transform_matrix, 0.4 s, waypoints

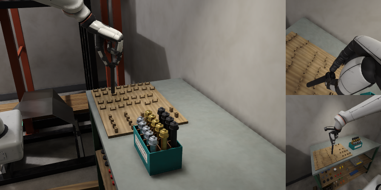R 592 105 233, 3 4 -100, 99 -13 2, 7, tips 21 48 176, 22 88 178, 10 64 89, -14 61 80, -31 60 72. Base. Camera 284 -982 553, 35 85 -40, 92 -39 -3
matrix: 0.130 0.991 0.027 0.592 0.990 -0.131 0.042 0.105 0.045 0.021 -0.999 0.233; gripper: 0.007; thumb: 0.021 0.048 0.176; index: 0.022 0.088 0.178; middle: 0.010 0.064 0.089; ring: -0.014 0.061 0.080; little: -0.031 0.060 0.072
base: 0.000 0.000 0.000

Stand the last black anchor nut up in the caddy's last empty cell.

matrix: 0.365 0.930 -0.028 0.643 0.927 -0.366 -0.079 -0.028 -0.084 0.003 -0.996 0.257; gripper: 0.000; thumb: 0.022 0.062 0.172; index: 0.024 0.075 0.174; middle: 0.010 0.064 0.090; ring: -0.014 0.060 0.080
